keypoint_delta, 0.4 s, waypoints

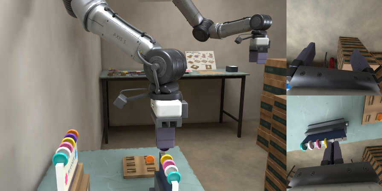R 48 221 530, 0 100 0, -10 0 100, 4. L 537 85 1172, 0 100 0, 9 0 100, 94. Base. Camera 387, 0 21 98, 100 1 0

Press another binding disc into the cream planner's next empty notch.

R501527500499501506500501497 L500500500 B500500500
